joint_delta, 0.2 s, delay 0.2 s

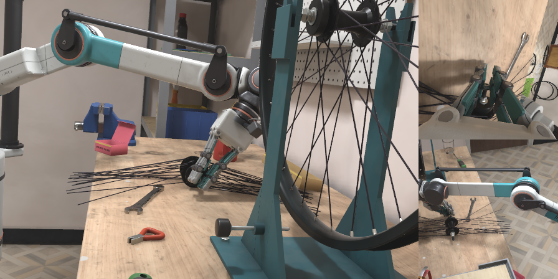R joints -16 67 98 -25 112 -122, 798 122 44, -26 -49 -83, -65 -55 53, 14. Torso joints 18. Camera 1303 -673 275, -52 84 -15, 84 54 10

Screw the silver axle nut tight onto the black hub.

R498525486490519493510
